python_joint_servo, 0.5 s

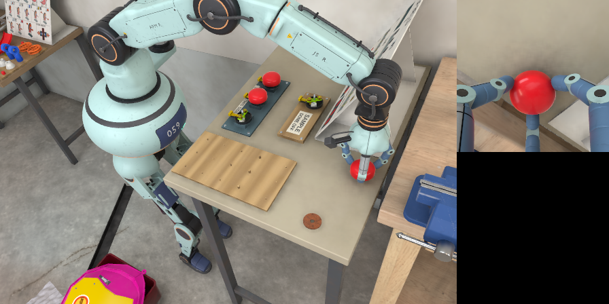R joints -1 57 55 0 61 -98, 648 16 22, -2 0 -100, -17 98 0, 52, tips 0 -34 146, 30 17 146, -30 17 146. Torso joints 287. Base. Camera 750 -600 744, -44 54 -72, 86 49 -16
arm.servo_j([-0.025, 1.003, 0.959, -0.006, 1.070, -1.718])
arm.gripper.move(0.052)
arm.move_thumb(0.000, -0.034, 0.146)
arm.move_index(0.030, 0.017, 0.146)
arm.move_middle(-0.030, 0.017, 0.146)
torso.move(0.287)
base.move(0.000, 0.000, 0.000)

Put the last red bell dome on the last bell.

arm.servo_j([-0.023, 0.685, 1.507, -0.004, 0.843, -1.730])
arm.gripper.move(0.038)
arm.move_thumb(0.000, -0.023, 0.143)
arm.move_index(0.016, 0.009, 0.142)
arm.move_middle(-0.016, 0.010, 0.142)
